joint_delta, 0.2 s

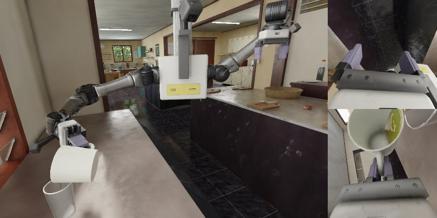R joints 66 61 -72 74 -25 42 5, 654 -375 184, 57 78 -27, -13 -23 -96, 12. L joints -1 127 25 116 133 -91 35, 353 358 444, 0 0 -100, 0 -100 0, 94. Torso joints 274. Base. Camera 1119 -77 445, -96 -5 -29, -4 100 -4

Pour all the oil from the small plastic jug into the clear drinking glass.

R481493525478540523490488 B500500500
